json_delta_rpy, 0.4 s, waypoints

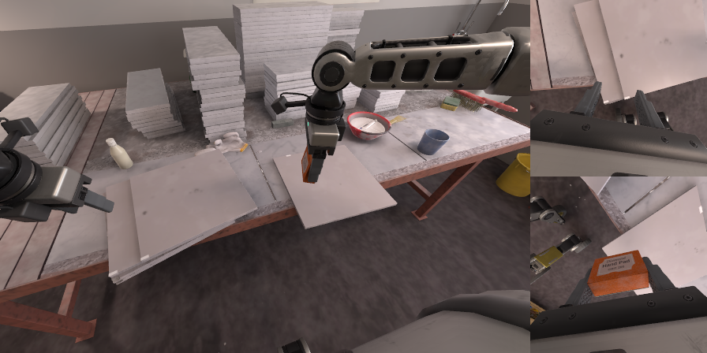R 416 -228 994, 0 0 -100, 93 -36 0, 73. L 426 228 1000, 33 -9 -94, -26 -97 0, 55. Base. Head -17 46. Camera 117 -23 1313, 66 -20 -72, -29 -96 0

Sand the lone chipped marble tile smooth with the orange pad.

{"right": {"position": {"x": -0.3, "y": -1.0, "z": 0.0}, "grip": 0.64}, "left": {"position": {"x": -0.1, "y": -0.4, "z": 0.2}}, "base": {"forward": 112.4, "left": -8.2, "turn_left": -8.3}, "head": {"pan": 0.1, "tilt": -0.1}}
